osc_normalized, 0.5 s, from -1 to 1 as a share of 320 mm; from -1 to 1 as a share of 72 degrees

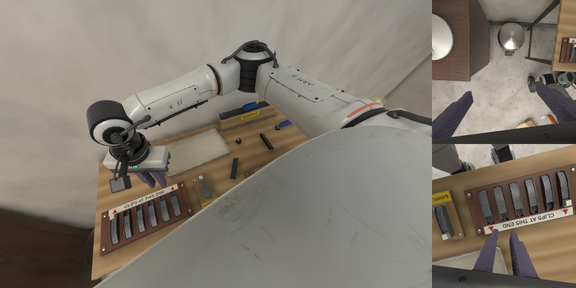R 383 2 879, 1 1 -100, 54 84 1, 24. L 323 493 1125, 0 0 -100, 0 -100 0, 128. Base. Head -35 52. Camera 132 -43 1310, 50 -35 -79, -57 -82 0

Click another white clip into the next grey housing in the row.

[0.002, -0.454, 0.002, 0.000, -0.004, -0.278, 0.63, 0.000, 0.000, 0.000, 0.000, 0.000, 0.000, -1.00, 0.000, 0.000, 0.000, 0.000, 0.000]
